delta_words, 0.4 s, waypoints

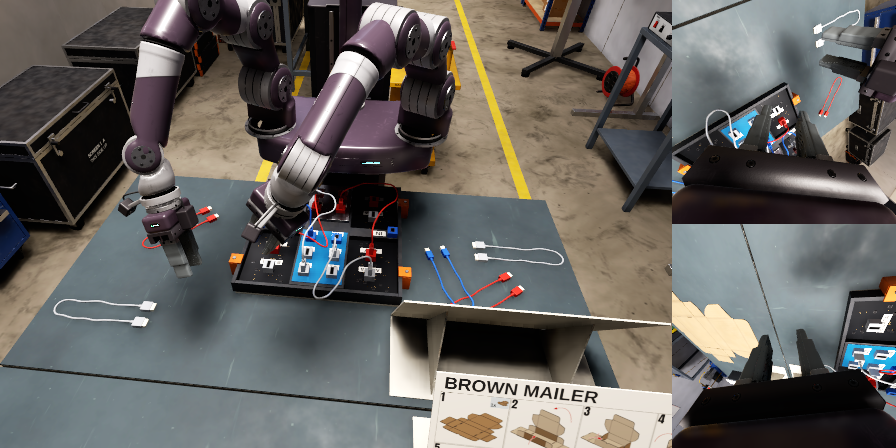R -285 619 534, 22 91 -35, 11 33 94, 36. L -137 561 550, -41 89 21, -68 -45 58, 36. Base. Camera 837, 0 69 72, 100 0 0

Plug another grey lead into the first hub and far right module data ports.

R right 13 up 26 near 55 tipnear 7 cw 2 tipleft 3 L right 27 down 12 near 44 tipnear 9 cw 2 tipleft 1 B500500500
